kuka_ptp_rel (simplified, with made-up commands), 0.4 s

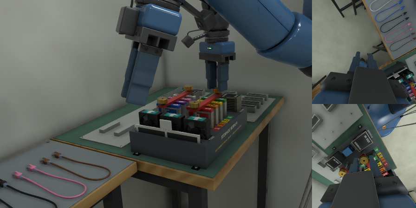R joints -41 9 103 0 -112 156, 382 49 137, 0 0 -100, -91 42 0, 33. L joints 50 0 132 0 -112 0, 321 504 238, 22 26 -94, 77 -64 -1, 25. Torso joints 830. Base. Camera 48 850 352, 54 -79 -29, -84 -55 -7

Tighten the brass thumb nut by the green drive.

R: PTP_REL {A1 6.07, A2 -6.18, A3 14.44, A4 -3.24, A5 -0.50, A6 -28.30}
R: GRIP(69.7)
L: PTP_REL {A1 -0.08, A2 -0.01, A3 0.04, A4 -0.05, A5 -0.02, A6 0.05}
